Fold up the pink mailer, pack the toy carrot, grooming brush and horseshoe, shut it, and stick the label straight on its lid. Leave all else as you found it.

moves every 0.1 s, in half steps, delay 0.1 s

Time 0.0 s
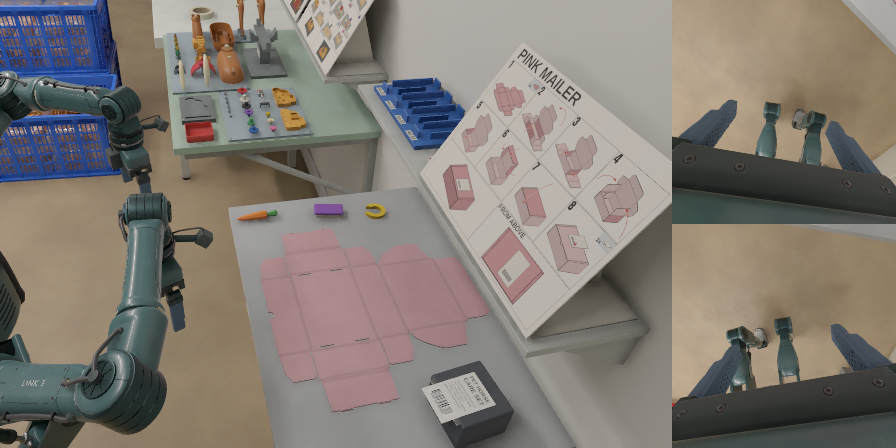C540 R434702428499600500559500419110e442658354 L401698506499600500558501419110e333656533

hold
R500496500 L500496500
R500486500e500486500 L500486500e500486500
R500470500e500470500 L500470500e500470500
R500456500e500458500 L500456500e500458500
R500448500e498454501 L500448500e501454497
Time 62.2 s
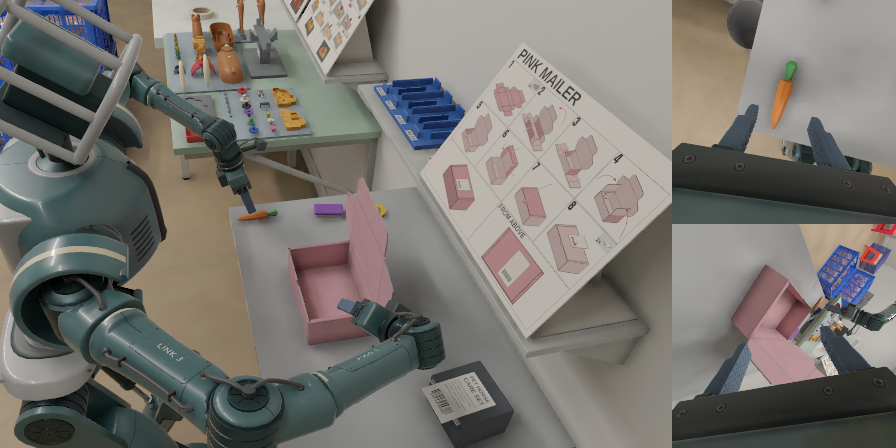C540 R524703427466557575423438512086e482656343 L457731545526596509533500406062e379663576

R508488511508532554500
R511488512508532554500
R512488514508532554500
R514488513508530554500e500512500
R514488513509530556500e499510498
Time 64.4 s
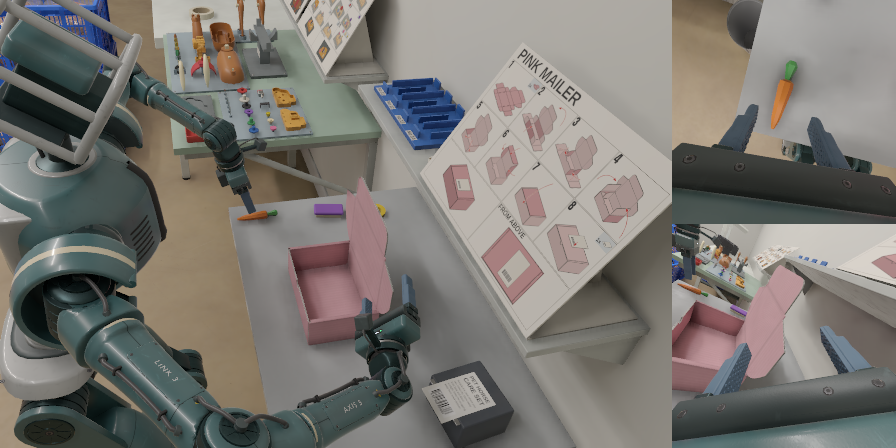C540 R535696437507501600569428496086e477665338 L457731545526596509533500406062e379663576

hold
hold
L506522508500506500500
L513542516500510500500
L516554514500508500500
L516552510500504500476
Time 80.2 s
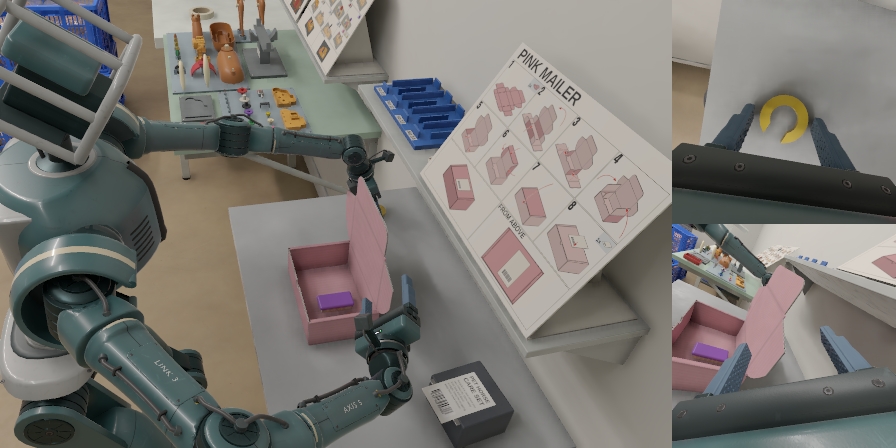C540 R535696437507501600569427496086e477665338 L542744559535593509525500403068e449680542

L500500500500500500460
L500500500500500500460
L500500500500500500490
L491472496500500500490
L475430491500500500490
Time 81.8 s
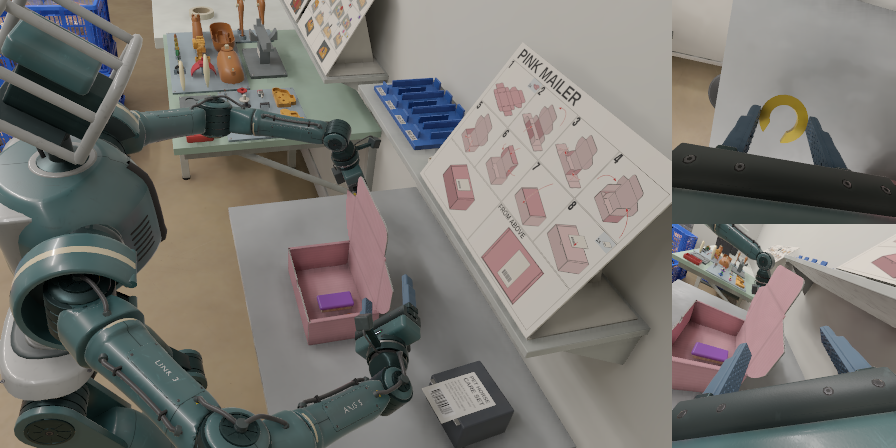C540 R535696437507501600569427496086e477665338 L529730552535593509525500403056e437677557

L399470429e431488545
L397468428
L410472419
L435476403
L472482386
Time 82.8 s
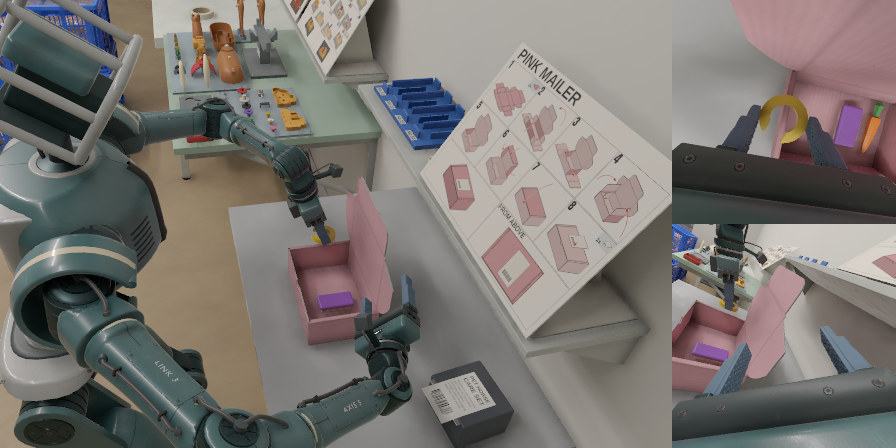C540 R535696437507501600569427496086e477665338 L506720502535593509525500403056e437677556

L517574425
L508604464
L502600490
L498568501
L498534501
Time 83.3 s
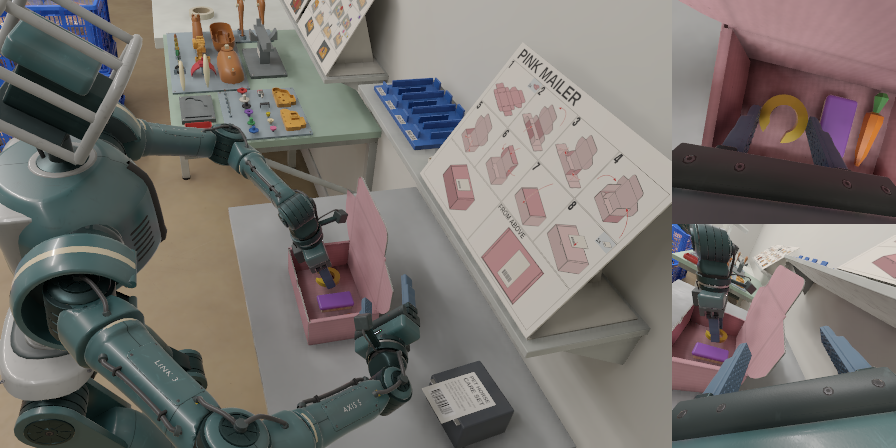C540 R535696437507501600569427496086e477665338 L509740489535593509525500403056e445687544

L501514502
L501506502500500500515
L500502500
hold
hold
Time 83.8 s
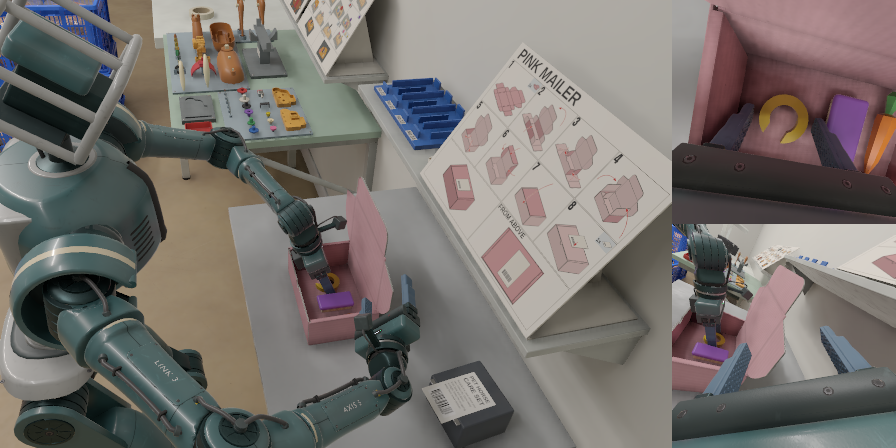C540 R535696437507501600569427496086e477665338 L509744489535593509525500403071e444689544

L500496500
L500492500
L498466501
L495424498e510462511
L489404492501510502468
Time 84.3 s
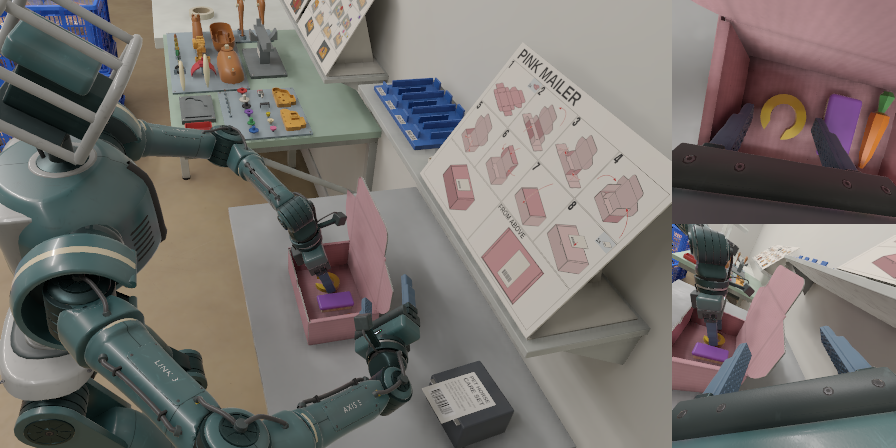C540 R535696437507501600569427496086e477665338 L509739489535593509525500403071e444688544

L481414485504530507500
L476442481507546512500
L475468477507554514500
L471486475507558514500
L471494475509560513500
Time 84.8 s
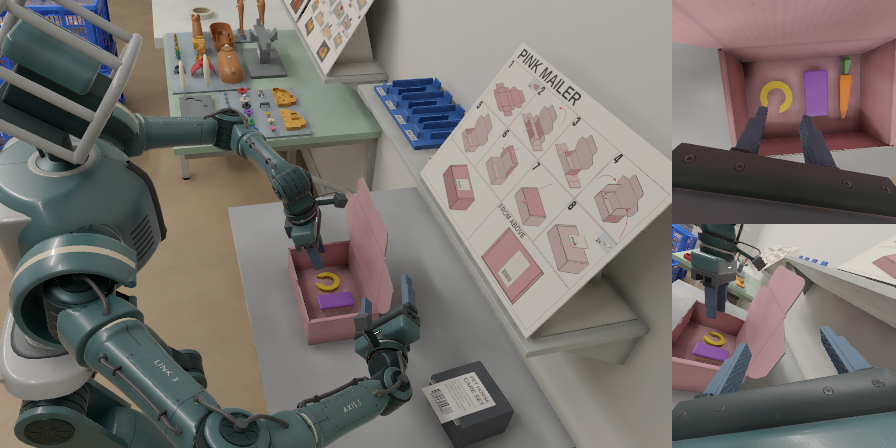C540 R535696437507501600569427496086e477665338 L502722484528596501485506401039e447677546

L475496475509560513500
L477498474507558514500
L480502470507558514500
L483504468507560512500e519484481
L487504466507560512500e523486475
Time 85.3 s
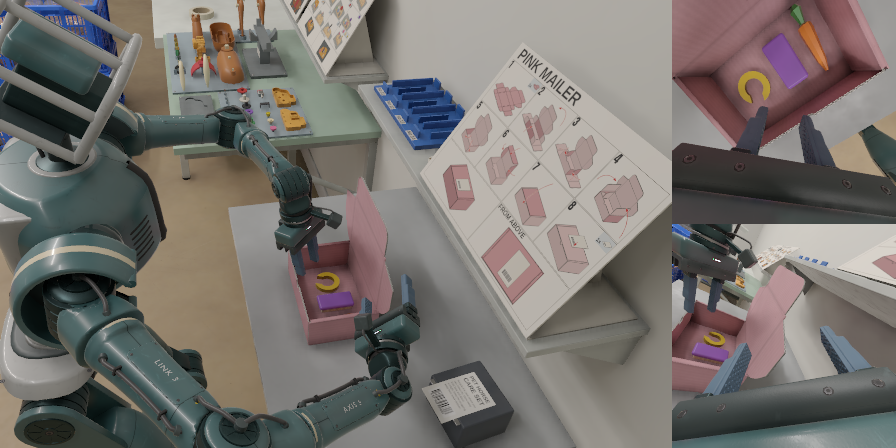C540 R535696437507501600569427496086e477665338 L496722476515599496435507424039e450674543

L491506466509560513500
L493512465509560513500
L495518464507560514500
L495542469507550512500
L498576479504534507500
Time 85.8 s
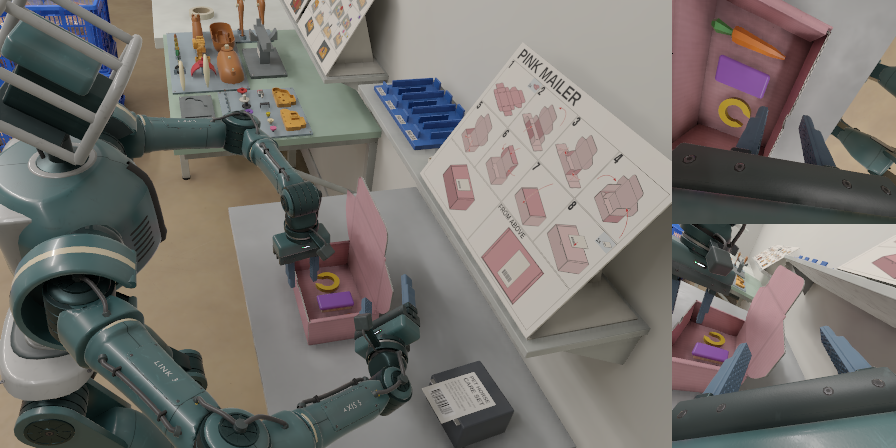C540 R535696437507501600569427496086e477665338 L495725468503600498407502464039e455673536

L498582488502520504476
L500552496
L500520500502502499460
hold
L500502500
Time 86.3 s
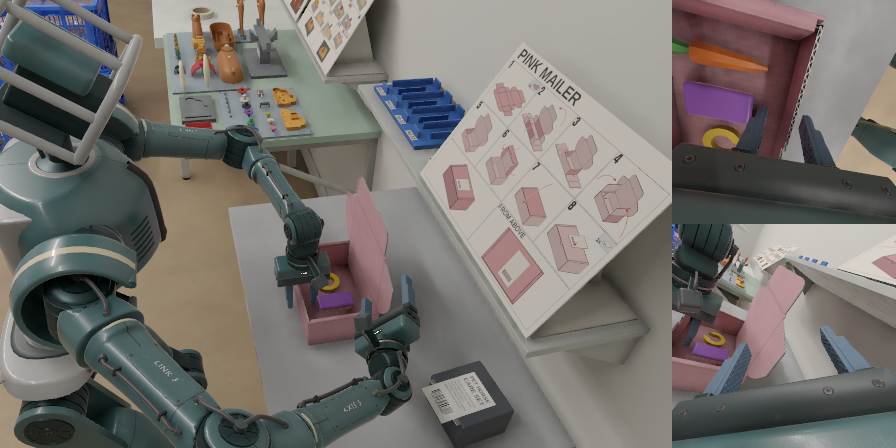C540 R535696437507501600569427496086e477665338 L494738466500600500403500476039e456680531

hold
hold
hold
hold
hold
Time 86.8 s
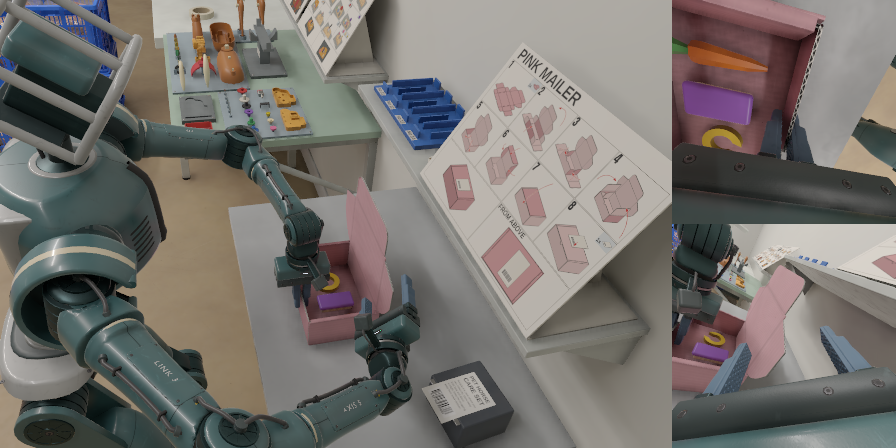C540 R535696437507501600569427496086e477665338 L494738466500600500403500476003e456680531

hold
R502500530501500497500
R505500561
R507500578501500497500
R506500576501500497500
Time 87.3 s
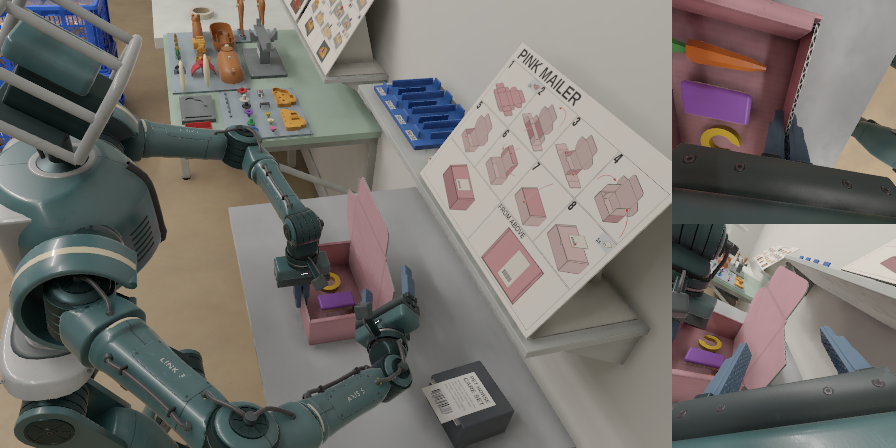C540 R535696445506501600568427496086e479666341 L494738466500600500403500476002e456680531

R506502576501500497500
R506500571501502493500e528506549
R498494548499502473500e515506528
R492490524498502454500
R489490510496502446500
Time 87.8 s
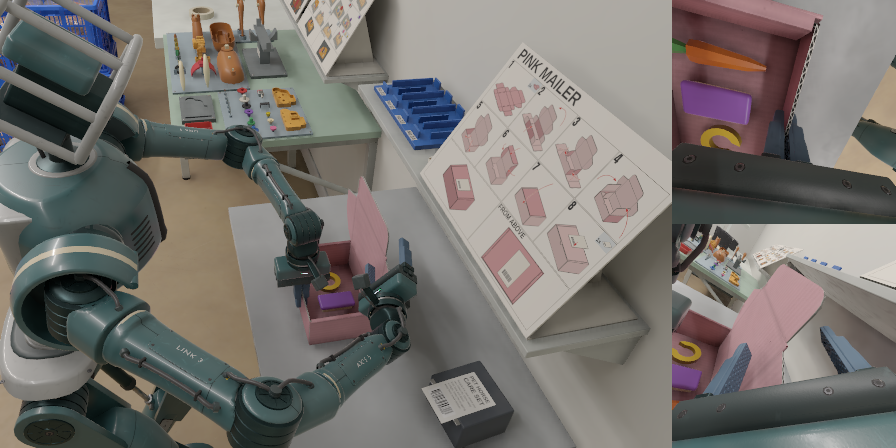C540 R536695462507499600552415496086e486670352 L494738466500600500403500476002e456680531

R489492508496500446497
R488494507498500445500
R484498504497500443495
R484502504497502443500
R484506504496502441495
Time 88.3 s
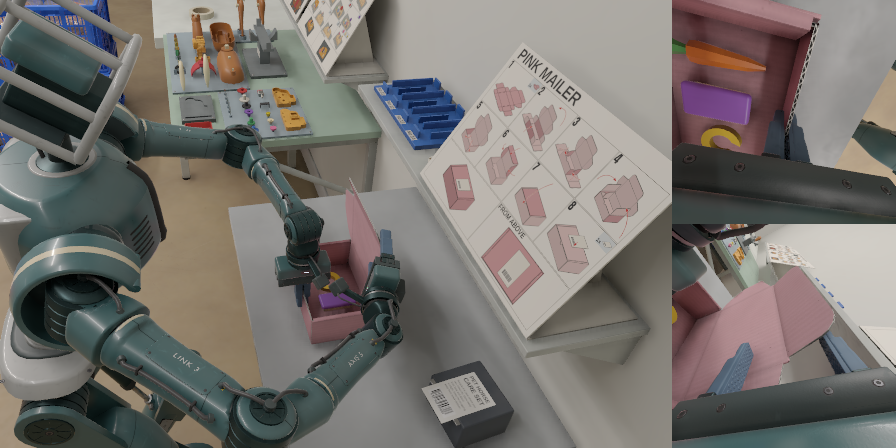C540 R532693463506500600507400499081e484673350 L495738466501600500403501474002e456680531

R484510504495502439500 L495504498501502502500
R484514504497502438491
R488516507497502438500
R492520506496502441488e494522501
R495520507497502443500e495522503
